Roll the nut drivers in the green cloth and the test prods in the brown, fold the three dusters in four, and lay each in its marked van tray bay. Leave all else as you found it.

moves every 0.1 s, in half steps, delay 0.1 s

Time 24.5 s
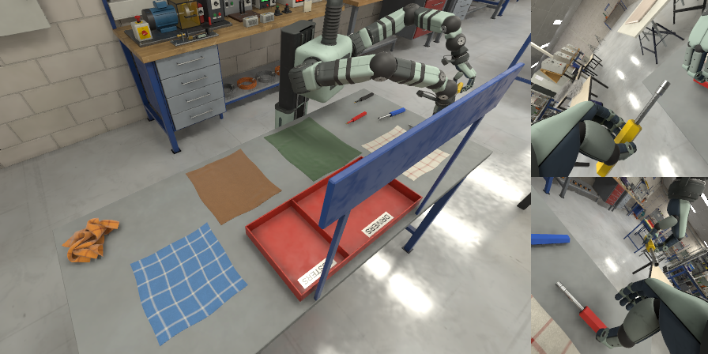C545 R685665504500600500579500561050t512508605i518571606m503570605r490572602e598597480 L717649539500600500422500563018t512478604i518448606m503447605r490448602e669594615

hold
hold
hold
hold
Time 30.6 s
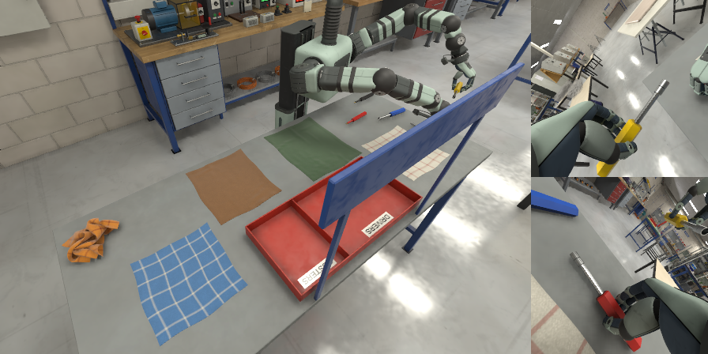C545 R687685503500600500579500562016t514525604i517553605m503553605r489553602e602610482 L717648539499600500422500563018t513478605i518448606m503447605r490448602e669594615

Lt500479493m501505498r500504498
hold
Rr500497499
hold
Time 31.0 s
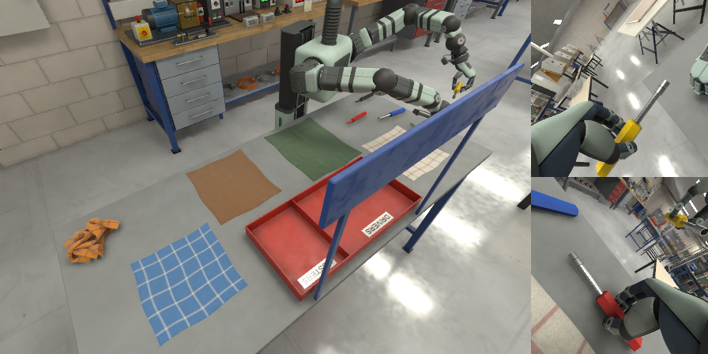C545 R687685503500600500579500562016t514524604i518553605m503553605r490553602e602611482 L717648539499600500422500563018t513478605i518448606m504447605r489449602e669594615

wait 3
R496488499
R496478499
R496474501
R496474501
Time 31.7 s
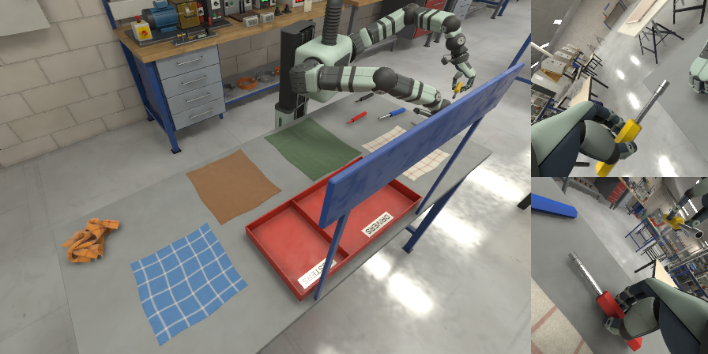C545 R687683503500600500579500562016t514524604i518553605m503553605r489553602e602609482 L717648539499600500422500563018t513478605i518448606m504447605r489449602e669594615

R497474499
R496474499t499519494
R493466498
R492456496
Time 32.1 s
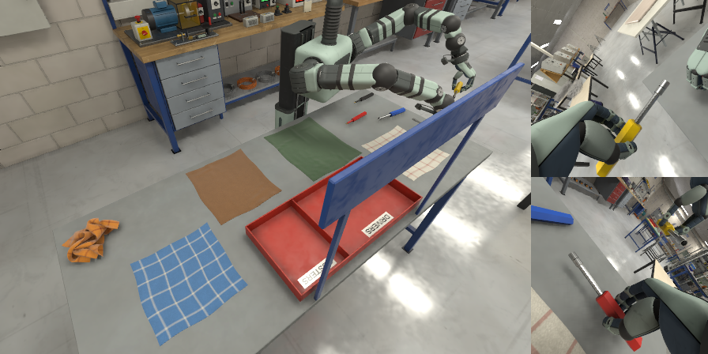C545 R687678503500600500579500562016t514524604i518553605m503553605r489553602e601606482 L717648539499600500422500563018t513478605i518448606m504447605r489449602e669594615

R491452497
R490452495
R490452495
R491456497
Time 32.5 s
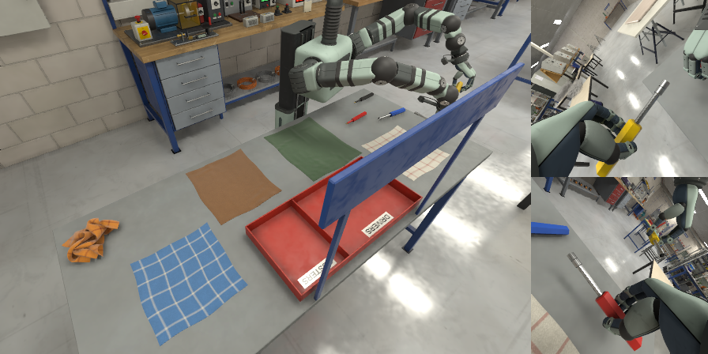C545 R686668502500600500579500562016t513524604i518552605m503553605r489554602e599599481 L717648539499600500422500563018t513478605i518448606m504447605r489449602e669594615

R493470498
hold
hold
hold
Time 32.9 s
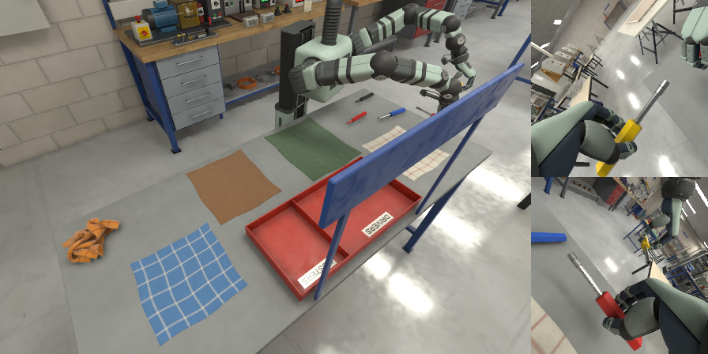C545 R685663502500600500579500562016t513524604i518552605m503553605r489554602e597596481 L717648539499600500422500563018t513478605i518448606m504447605r489449602e669594615

R496496499 L496494499
R496484499e504494499 L496482499e501486496
R496466499e504476499 L496466499e503468495
R496452499e505462503 L496452501e501456496
R496446501e502458506 L496446501e500454494
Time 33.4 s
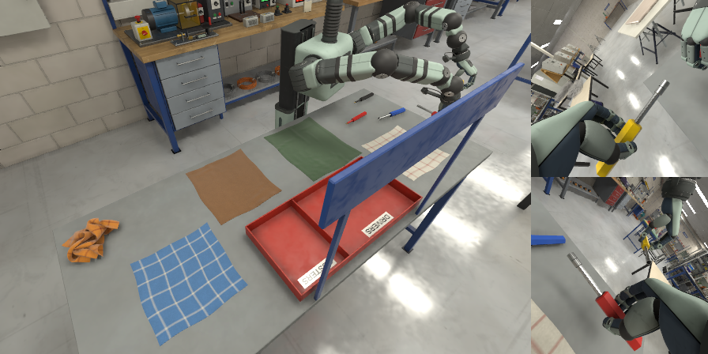C545 R685658501500600500579500562016t513524604i518552605m503553605r489554602e597590480 L717643539500600500422500563018t513478605i518448606m504447605r489449602e669588615

R496448501e504460505 L498446501e500456494
R496456499e503464503 L497454499e502460493
R496460499e503466501 L496460499e503462495
R497460499e505466503 L496460499e501460496
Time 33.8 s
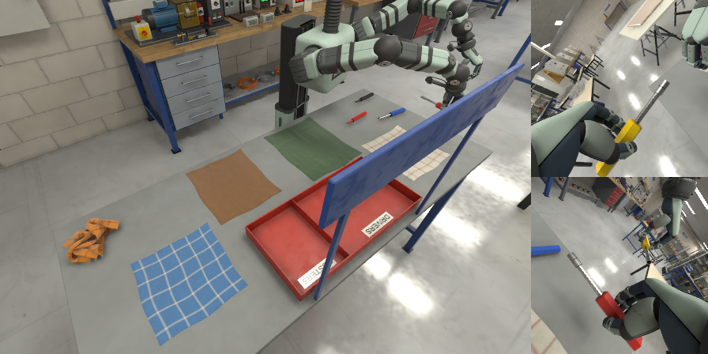C545 R685648502500600500579500562016t513524604i518552605m503553605r489554602e597583481 L717634539500600500422500563018t513478605i518448606m504447605r489449602e668581615

R496456499e505464503 L496456499e501458496
R496458501e505466503 L496458499e503460495
R496468499e506470500 L496466499e503464497
R496484499e506484500 Le503480497
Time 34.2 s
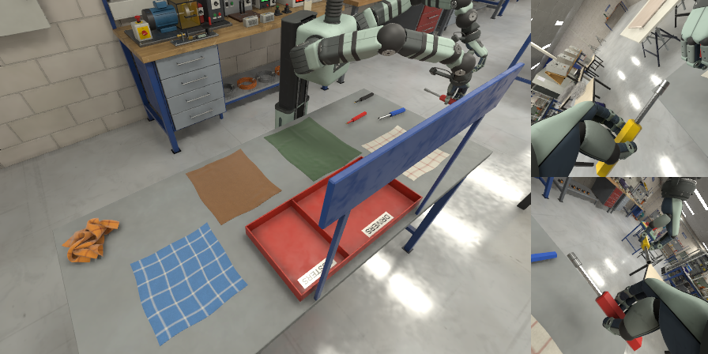C545 R685639502500600500579500562016t513524604i518552605m503553605r489554602e597574481 L717625539500600500422500563018t513478605i518448606m504447605r489449602e668572615

L498496501
hold
hold
Rt498519494
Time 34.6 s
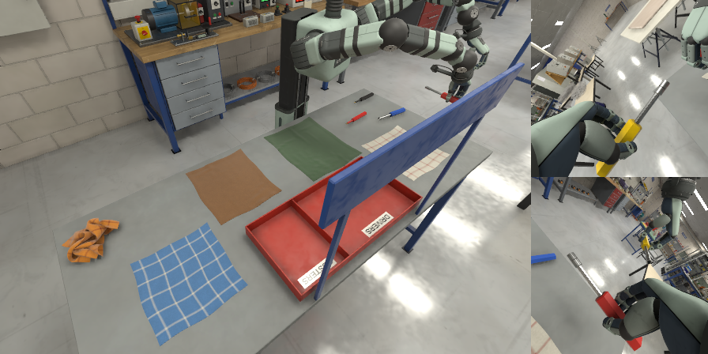C545 R685638501500600500579500562016t513524604i518552605m503553605r489554602e597571480 L717624539499600500422499563018t513478605i518448606m504447605r489449602e669569615

hold
B496498498
B489494495
B479490490
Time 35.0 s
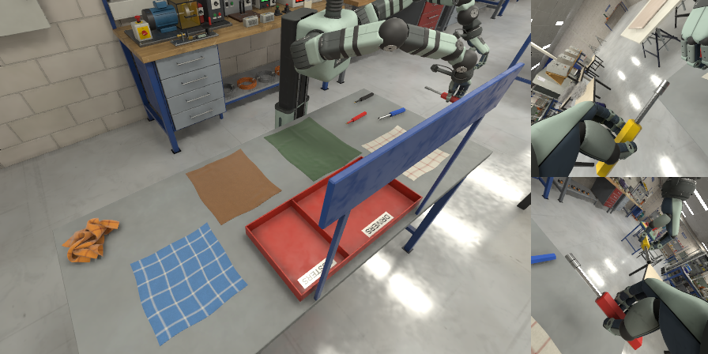C545 R684638501500600500579500562016t512524604i518552605m503553605r489554602e594571480 L716624539499600500422499563018t513478605i518448606m504447605r489449602e667569615

B469486486
B461482482
R489494504t501519493i499489496 B454478479
B448476476
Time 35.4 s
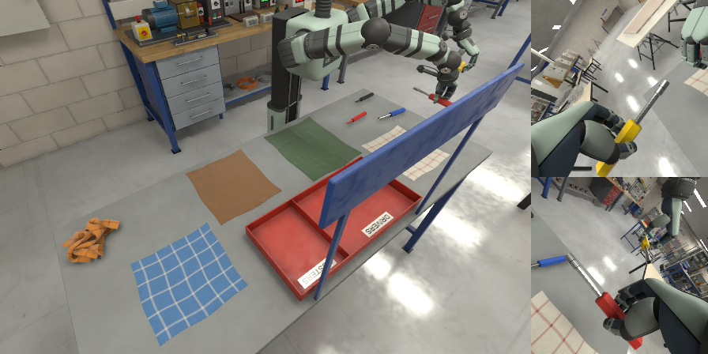C545 R665637499500600500582500558016t512524604i518552605m503553605r489554602e572570482 L699623535500600500425500567018t513478605i518448606m504447605r489449602e652569614

B443474474
B440473472
Li499514495r501503499 B440472472
B440472472
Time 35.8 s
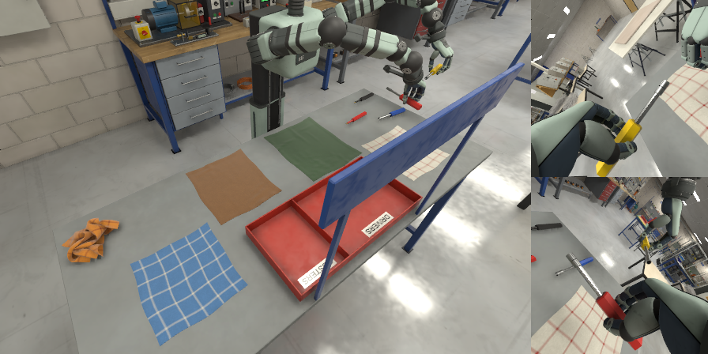C545 R633638498500600500586500551016t512524604i517552605m503553605r489554602e538571489 L669623531500600500431500572018t513478605i518448606m504447605r489449602e628569612

B441473473
B444475474
B450477476
B456480479
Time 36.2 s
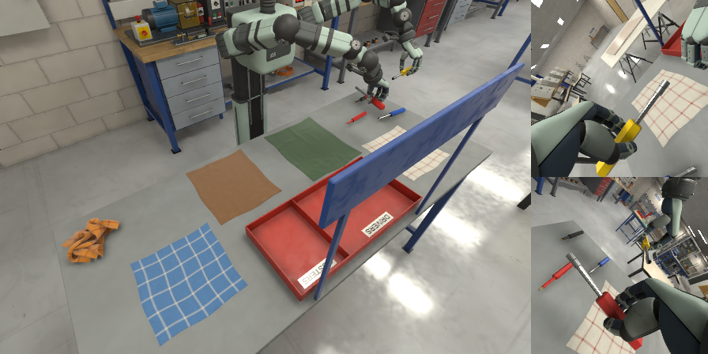C545 R600637499500600500590500544016t512524604i517552605m503553605r489554602e506571498 L639623529500600500437500578018t513478605i518448606m504447605r490448602e606569613

B464483483
B472486487
B481491492
B491496496
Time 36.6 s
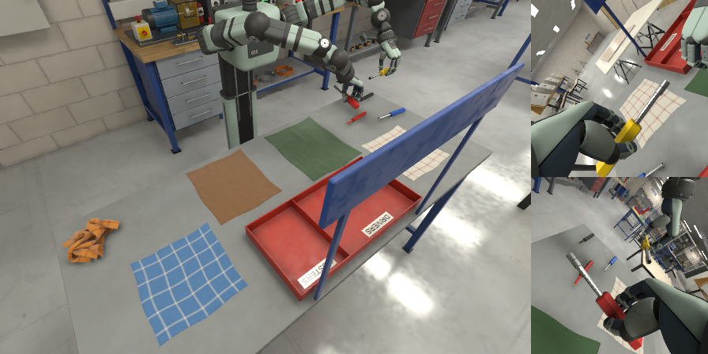C545 R582637500500600500592500540016t512524604i517552605m503553605r489554602e492572502 L622623529500600500441500581018t513478605i518448606m504447605r490448602e595569614

hold
hold
hold
hold
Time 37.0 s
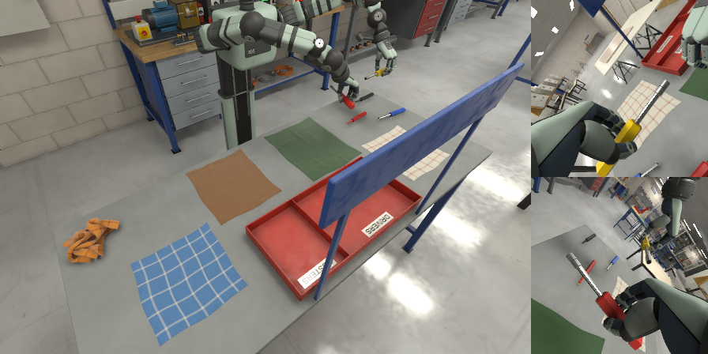C545 R580638500500600500592500539016t512524604i517552605m503553605r489554602e489572503 L621624529499600500441499581018t513478605i518448606m504447605r490448602e593569614

hold
hold
hold
hold
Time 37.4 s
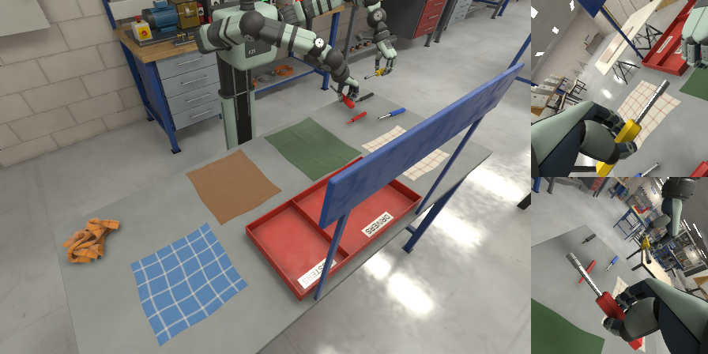C545 R579637501500600500592500539016t512524604i517552605m503553605r489554602e489571503 L620623529500600500441500581018t513478605i518448606m504447605r490448602e593569614

hold
R483508499500512500500 L490506501
R466516498500526500500t501518494 L481514500
R459516497499530498500 L477518499
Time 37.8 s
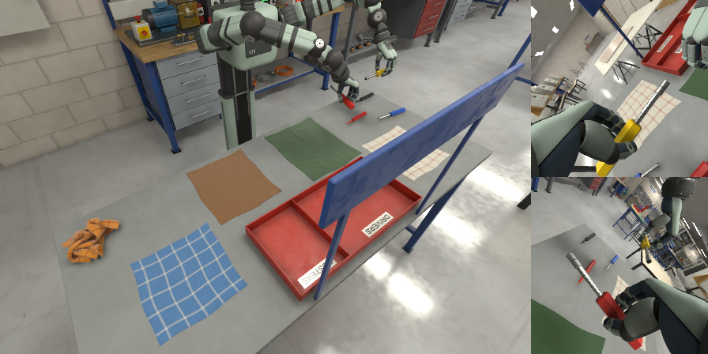C545 R578639500500600500594500533016t512524604i517552605m503553605r489554602e486569501 L620625529500600500441500581018t513478605i518448606m504447605r490448602e593569614

R461518496499530498500 L479518499
R463520497500528500500 L483518499
R465520497500528500500 L484520501
R465520497500530500500 L484520501
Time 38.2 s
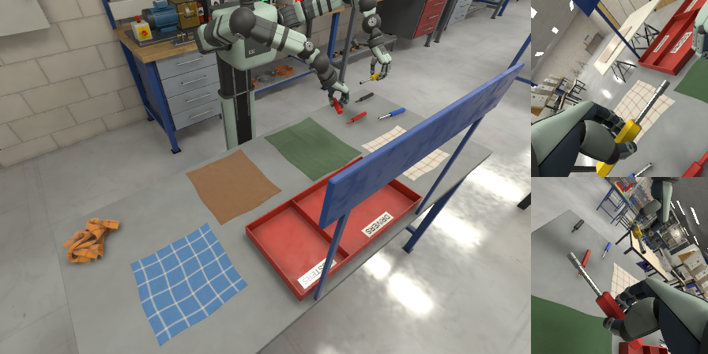C545 R570644499500600500599500512016t512524604i517552605m503553605r489554602e479567497 L616629528500600500441500581018t513478605i518448606m504447605r490448602e594571614

R465520497500530500500 L481518500
R463518497500528500500 L479518499
R463518497500528500500 L479518499
R463520495500530500500 L481518500
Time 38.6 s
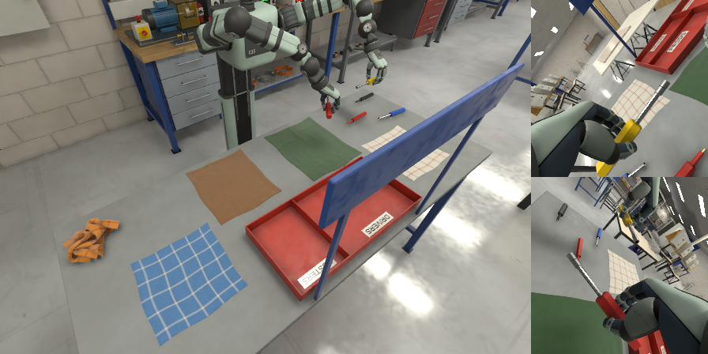C545 R564648499500600500600500492016t512524604i517552605m503553605r489554602e477566496 L613633528500600500441500581018t513478605i518448606m504447605r490448602e594572614

R465520497500530500500 L483518499
R465520497500530500500 L483520499
R465520497500528500500e498508494 L481518500
R463520497500528500500e498510494 L481518500
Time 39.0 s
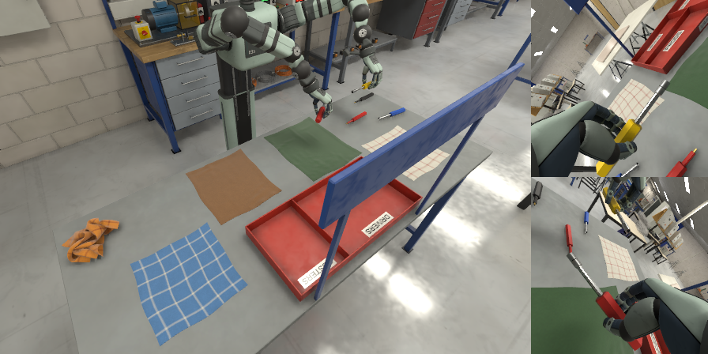C545 R556653497500600500594500467016t512524604i517552605m503553605r489554602e474566494 L609639528500600500441500581018t513478605i518448606m504447605r490448602e595573613

R463520497500530500500e503508497 L480518498
R463518497500530500500 L480518498
R465518497498528501500 L481518500
R465520497498528501500 L481520500
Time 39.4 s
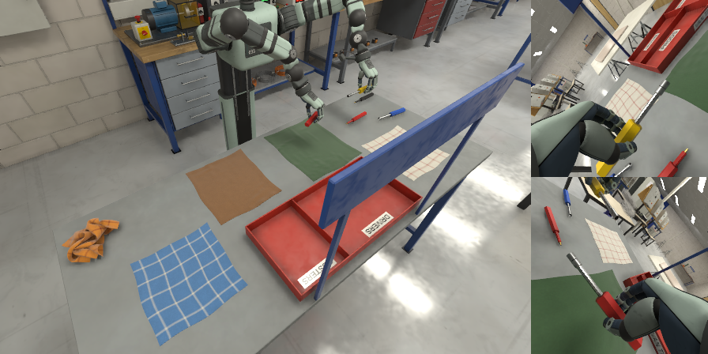C545 R549657497500600500586500449016t512524604i517552605m503553605r489554602e474566494 L606642527500600500441500581018t513478605i518448606m504447605r490448602e595574612

R465520497500530500500 L481518500
R465520497500530500500 L481518500
R463520497500530500500 L480518498
R463520497500530500500 L480520498
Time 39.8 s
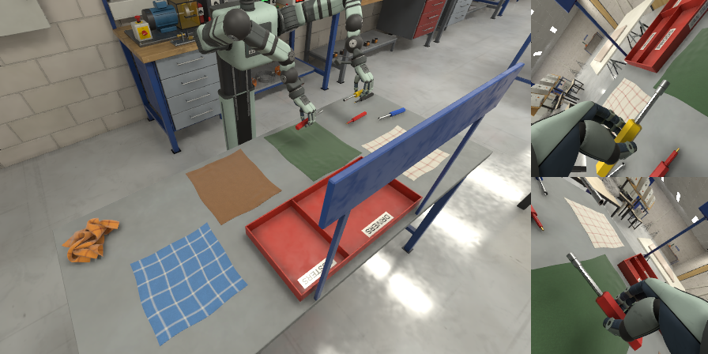C545 R542662496500600500573500431016t512524604i517552605m503553605r489554602e477568495 L602647527500600500441500581018t513478605i518448606m504447605r490448602e595575610

R465518497500526500500 L483518499
R479510499500516500500 L488510502
hold
hold
